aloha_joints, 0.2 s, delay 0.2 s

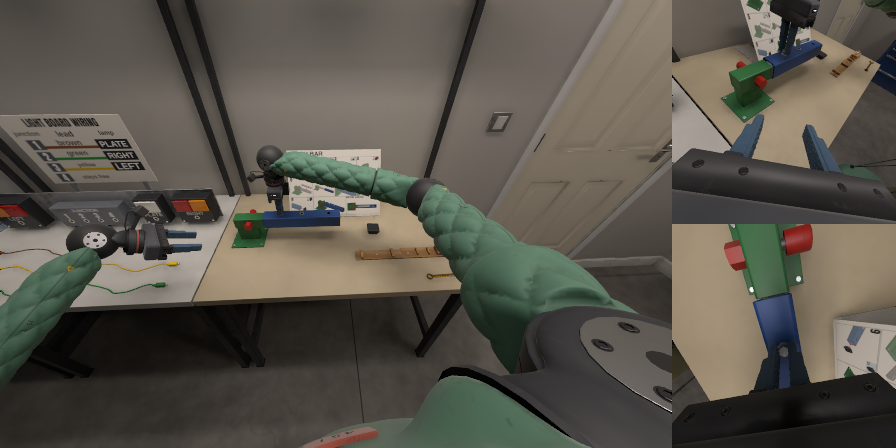R joints 70 31 -71 90 -108 96 -17, 855 -98 144, 1 1 -100, 95 -31 1, 13. L joints 32 47 -32 111 -87 61 -40, 751 183 181, 23 -82 -52, -96 -26 0, 55. Torso joints 711. Camera 142 -30 677, 69 -29 -66, -39 -92 1
[0.566, 0.829, -0.559, 1.932, -1.512, 1.056, -0.694, 0.50, 1.218, 0.535, -1.244, 1.565, -1.887, 1.683, -0.296, 0.12, 0.711]

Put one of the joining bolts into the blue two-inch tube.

[0.566, 0.829, -0.558, 1.933, -1.512, 1.056, -0.693, 0.50, 1.162, 0.518, -1.162, 1.567, -1.943, 1.735, 0.621, 0.00, 0.711]
